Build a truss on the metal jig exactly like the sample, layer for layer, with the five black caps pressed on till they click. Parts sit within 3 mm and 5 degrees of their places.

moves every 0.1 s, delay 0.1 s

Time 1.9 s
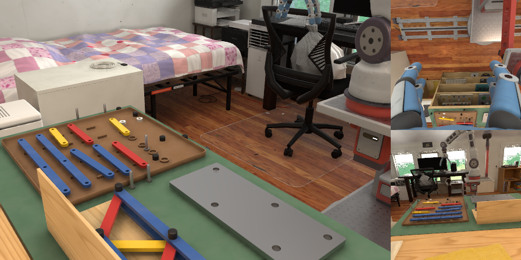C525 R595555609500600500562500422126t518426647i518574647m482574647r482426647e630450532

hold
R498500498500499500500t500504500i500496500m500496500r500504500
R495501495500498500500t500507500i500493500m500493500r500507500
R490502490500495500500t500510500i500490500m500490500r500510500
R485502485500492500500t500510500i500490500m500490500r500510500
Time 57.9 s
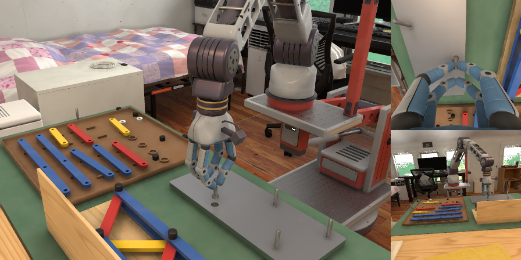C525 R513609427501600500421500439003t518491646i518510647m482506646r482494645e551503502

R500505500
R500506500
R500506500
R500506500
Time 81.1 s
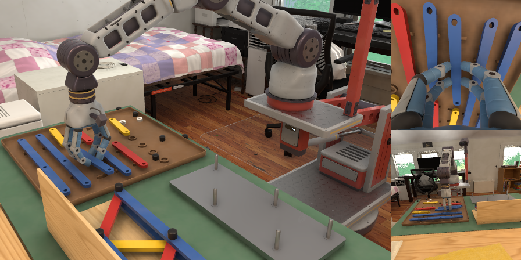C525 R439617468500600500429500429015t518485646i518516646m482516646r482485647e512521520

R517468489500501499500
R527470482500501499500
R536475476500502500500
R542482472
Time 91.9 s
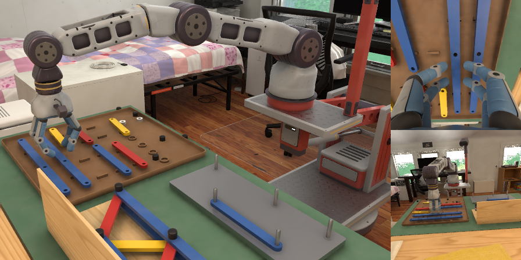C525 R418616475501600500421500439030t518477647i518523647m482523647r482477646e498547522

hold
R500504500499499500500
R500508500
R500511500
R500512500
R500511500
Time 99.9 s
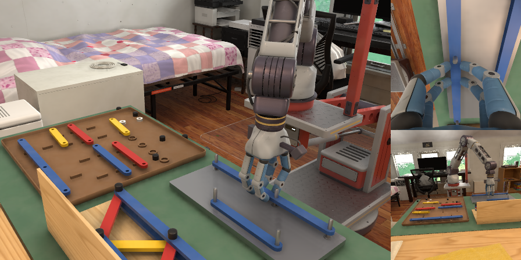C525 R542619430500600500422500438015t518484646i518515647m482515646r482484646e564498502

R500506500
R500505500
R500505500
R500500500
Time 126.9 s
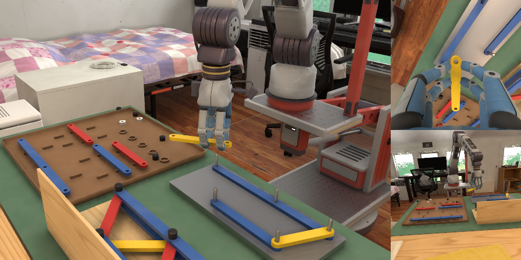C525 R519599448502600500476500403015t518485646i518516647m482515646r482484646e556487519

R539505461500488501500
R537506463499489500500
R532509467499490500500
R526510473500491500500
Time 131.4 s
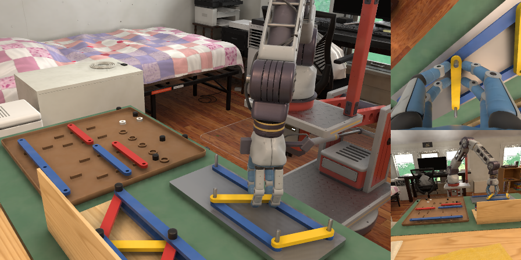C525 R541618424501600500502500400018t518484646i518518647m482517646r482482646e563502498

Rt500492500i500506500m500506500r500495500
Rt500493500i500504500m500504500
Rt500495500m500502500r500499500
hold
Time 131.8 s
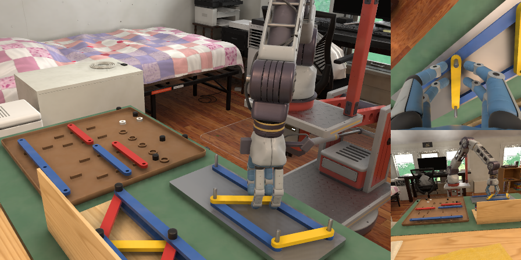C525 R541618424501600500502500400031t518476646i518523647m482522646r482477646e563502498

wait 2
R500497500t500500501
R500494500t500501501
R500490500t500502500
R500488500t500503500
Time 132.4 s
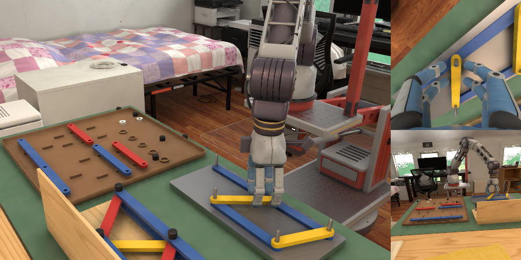C525 R541617424501600500502500400033t518475647i518523647m482522647r482477646e563502498

R500486500
R500486500t500501500
R500488500
R500492500
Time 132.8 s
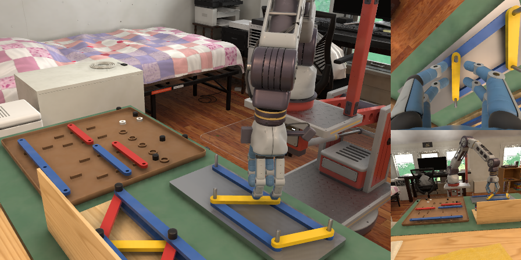C525 R541612424501600500502500400030t518477647i518523647m482522647r482477646e564499500

hold
hold
hold
Rt500497501i500502501m500503501r500497501
Rt500485504i500514503m500515504r500485504
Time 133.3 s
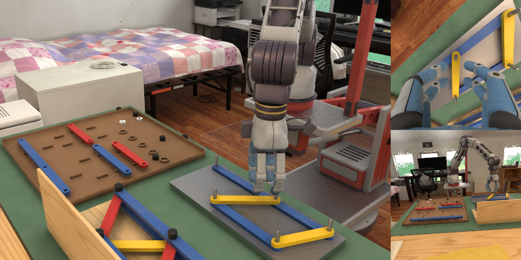C525 R541610424501600500502500400030t518477647i518523647m482522647r482477646e564499501

Rt500468504i500532503m500533504r500467504
Rt500460500i500542500m500540500r500457500
Rt500465496i500537496m500537496r500463496
hold
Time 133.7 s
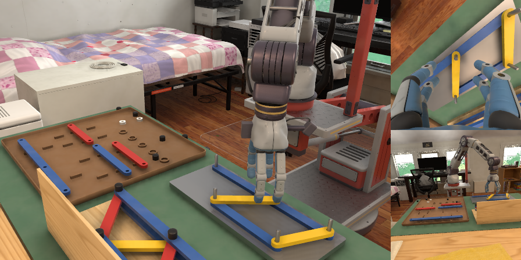C525 R541610424501600500502500400102t518440650i518559650m482557650r482441650e564499501

Rt500490497i500510497
hold
hold
Rt500501500
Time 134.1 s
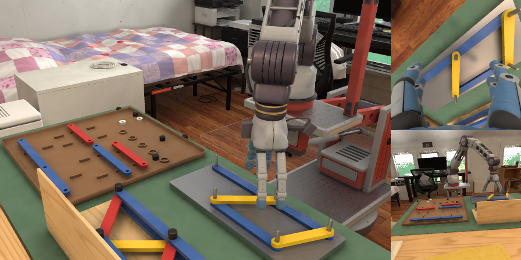C525 R541610424501600500502500400126t518426647i518573647m482573647r482426647e564499501

R500497500t500508500i500496500m500497500r500504500
R499493501t500511500i500493500m500493500r500507500
R496489505500501500500t500512500i500490500m500491500r500510500
R491487511500502500500t500509500i500490500m500490500r500510500
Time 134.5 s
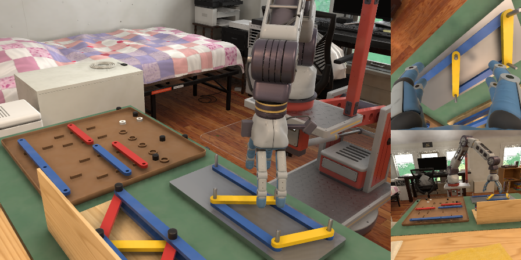C525 R541608424501600500502500400121t518433647i518570647m482570647r482430647e564498502

R483487519500504500500t500507500i500489500m500490500r500510500
R476489527500505500500i500489500m500489500r500510500
R471491534500506500500t500504500i500489500m500489500r500511500
R467494539501506500500t500505500i500489500m500489500r500511500
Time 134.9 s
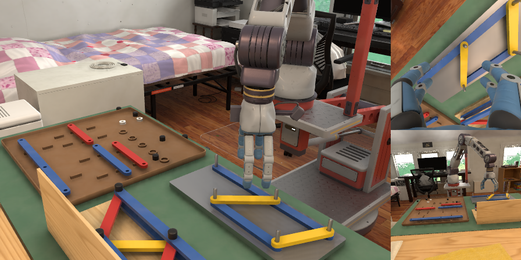C525 R534603432501600499497499400097t518443647i518556647m482557647r482443647e562493508

R464496542501506500500t500507500i500489497m500489499r500511498
R463498544500507500500t500507500i500489492m500489494r500512493
R463499544500507500500t500508500i500489488m500489489r500512489
R463500543501507500500t500508497i500490487m500490486r500511486
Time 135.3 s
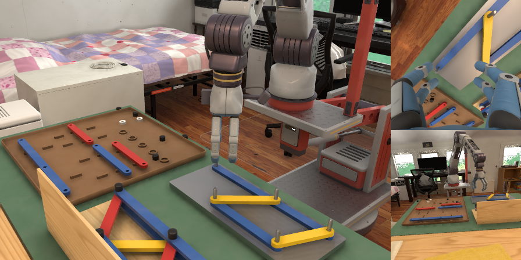C525 R520601449501600499488499401075t518450647i518542644m482543645r482458644e557487518

R463500543501507500500t500509493i500490491m500490489r500510490
R463500543500507500500t500508490i500490496m500490494r500509495
R463500543500507501500t500509488i500491499m500490498r500509499
R463500543501507501500t500509491i500495500m500494500r500505500
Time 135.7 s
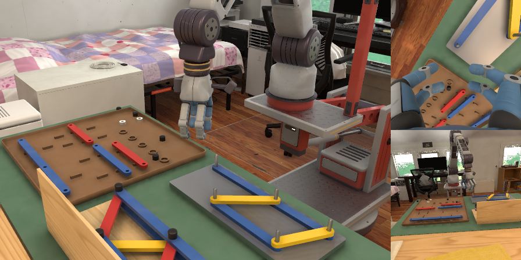C525 R504601467501600499478499403051t518462640i518529631m482529631r482471631e551484528

R463500543501506500500t500509495i500497500m500496500r500504500
R464500543501506500500t500507498
R464500543500507501500t500506499
R463500543500507501500t500495502i500498499m500499499r500501499
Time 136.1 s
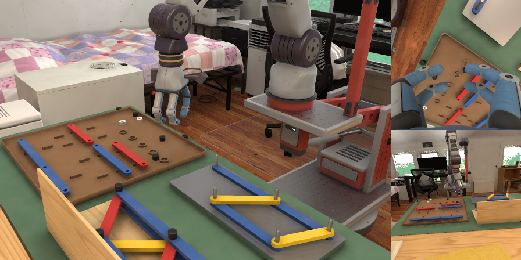C525 R489601486501600500469500405035t518473631i518523631m482523631r482477631e545483536

R463500543501507500500t500503500i500499500r500500499
R463500543501507500500
R463500543500507500500r500499500
R464501544500507500500m500500501
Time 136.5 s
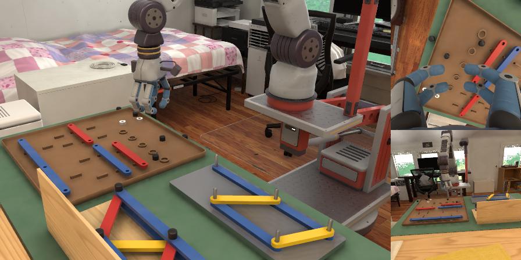C525 R474601504501600499459500409031t518475631i518522631m482522630r482478630e538484544

R464504543501507501500
R464506543501507501500
R464511541501507500500
R467517540500506500500
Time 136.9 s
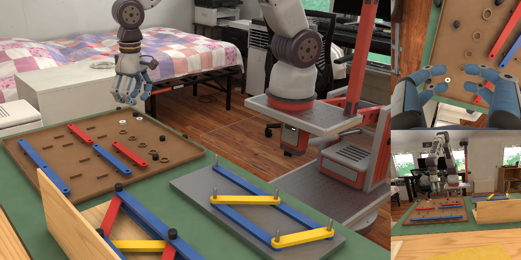C525 R457603524501600499449500414029t518477631i518522631m482522631r482477630e527488553

R472524534500506501500
R478528526500506501500
R486530516501504500500
R493527508501503500500
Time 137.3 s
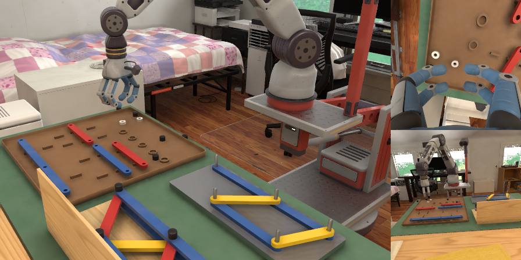C525 R447612537501600499442500418029t518477631i518522631m482522631r482477630e519493556

R498522503500502501500
R500515501
R500508500
R500503499
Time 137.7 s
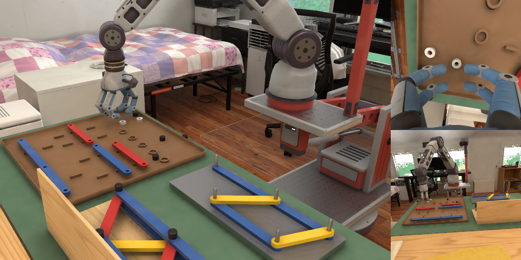C525 R445621539501600499440500420029t518477631i518522631m482522631r482477630e514498557

hold
hold
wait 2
R499504500
R499508499
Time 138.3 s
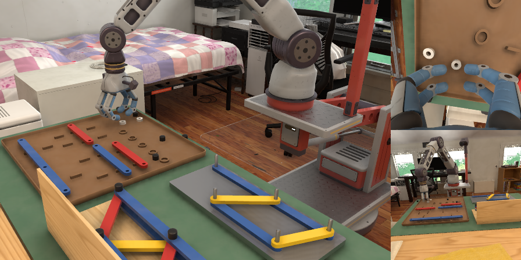C525 R445622539500600499440500420029t518477631i518522631m482522631r482477630e514498556

R499511499
R500511499
R500510500
R500507500
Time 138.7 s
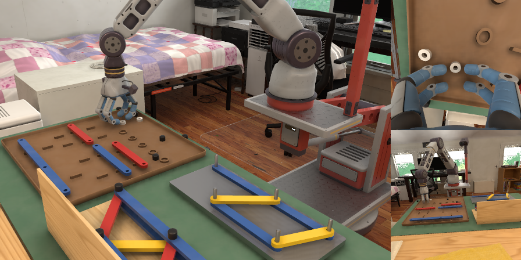C525 R444626538500600499440500420029t518477631i518522631m482522631r482477630e512500556

hold
Rm500501500
Ri500501500
hold
Rt500502500i500498500m500498500r500501500
Rt500505500i500495500m500495500r500504500
hold
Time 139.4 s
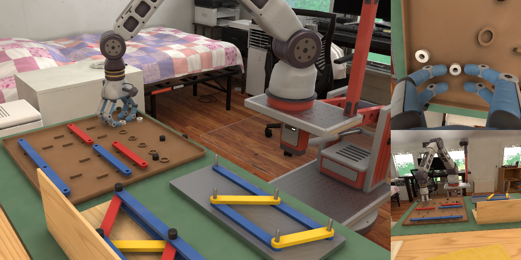C525 R444628538500600499440499420027t518478630i518521630m482521630r482478630e511501556

Ri500495500m500495500r500504500
Rt500502500i500495500m500495500r500504500
Rt500502500i500495500m500495500r500504500
Rt500498500i500501500m500495500r500504500
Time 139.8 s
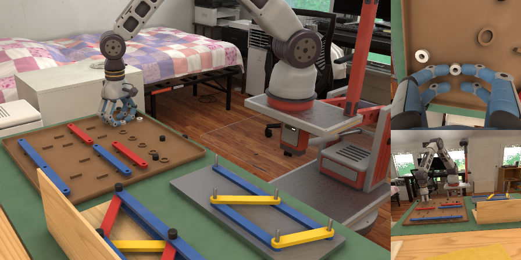C525 R444628538500600499440500420018t518483630i518516630m482515630r482483630e511501556

Ri500501500m500495500r500504500
Rm500495500r500504500
Rm500496500r500504500
Rm500496501r500504501
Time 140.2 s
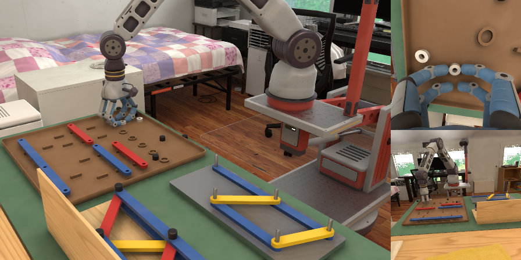C525 R444628538500600499440500420019t518481630i518516630m482509630r482488630e511501556

Rm500496501r500504501
R500502500m500496500r500504500
Rr500505500
R500501500t500503500m500499500r500501500
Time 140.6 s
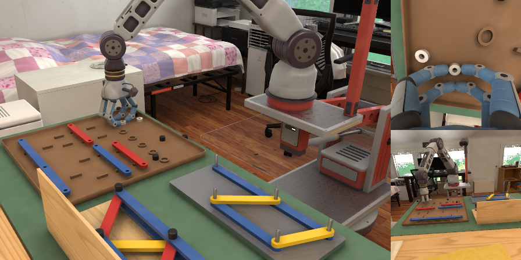C525 R444628538500600499440499420020t518481630i518516630m482505630r482492630e511501556

Rt500505499i500496498m500496498r500503498
Rt500506499i500494498m500494497r500505497
hold
Rt500504499i500494498
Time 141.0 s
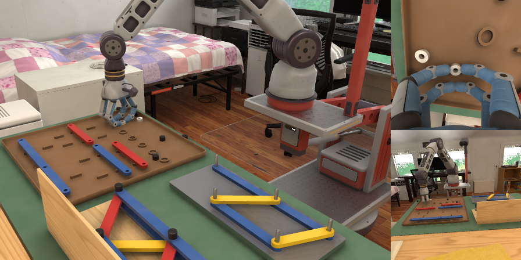C525 R444628538500600499440500420016t518484630i518516630m482504630r482492630e511501556

hold
hold
R500496500
R500491500
R501483500i500495498
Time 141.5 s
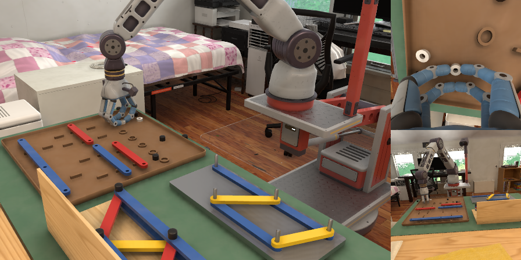C525 R444627538500600499440500420015t518484630i518515630m482504630r482492630e512501556

R502477498t500502499i500496499m500497499r500503499
R506469494
R511466488
R519467480
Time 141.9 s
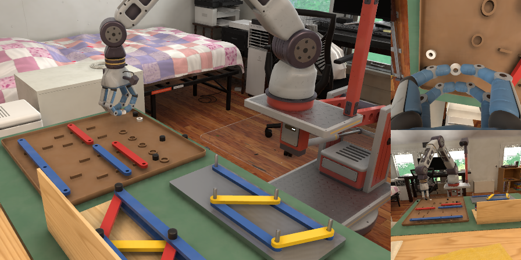C525 R446616537500600499440499420016t518484631i518516631m482505631r482492630e516496556

R526472472
R533479466
R536485462
R537491460
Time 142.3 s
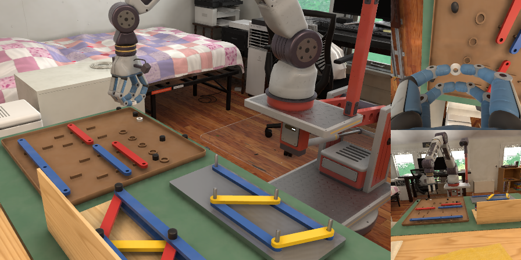C525 R458605524500600499440499420016t518484631i518516631m482505631r482492630e527488553

R537495460
R538499460500501499500
R539499460
R538500460
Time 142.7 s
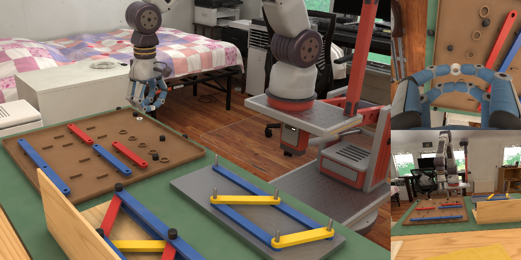C525 R474604507500600500439500421016t518484631i518516631m482505631r482492630e537484546

R538500460
R538500460
R538500460
R538501460
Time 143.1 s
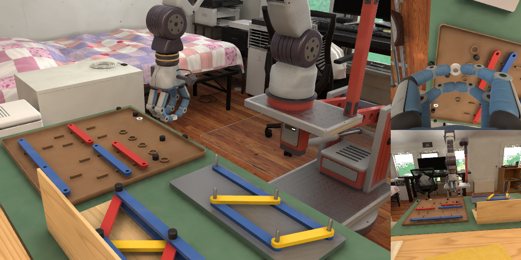C525 R490603491500600500439500421016t518484631i518516631m482505631r482492630e545482539

R538502461
R537504462
R535506463
R531508468
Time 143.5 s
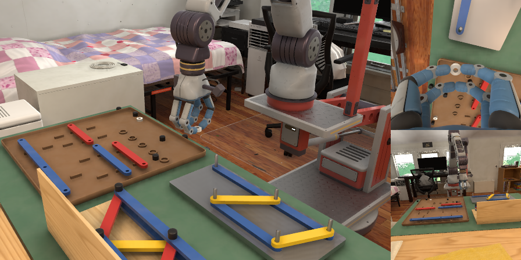C525 R505605474500600500439500421016t518484631i518516631m482505631r482492630e551482531

R525510474
R517513482
R510515489
R504513496
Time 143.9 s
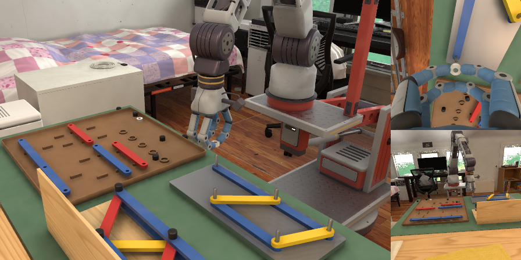C525 R515609464500600500439500421016t518484631i518516631m482505631r482492630e554485524

R502510499
hold
R500501500
hold
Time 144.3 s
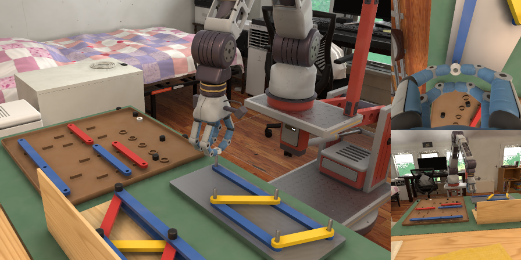C525 R515613464501600500439500421016t518484631i518516631m482505631r482492630e553487522

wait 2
R499501500
R499502500
R499504500
R500505500
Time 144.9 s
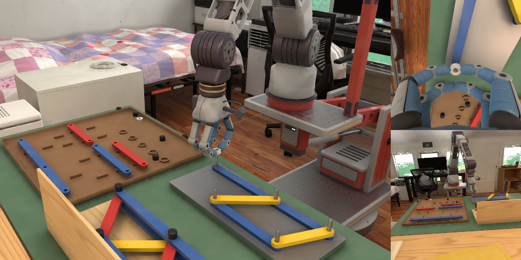C525 R515613464501600500439500421016t518484631i518516631m482505631r482492630e553487522

R500506500
R500506500
R500506500
R500506500
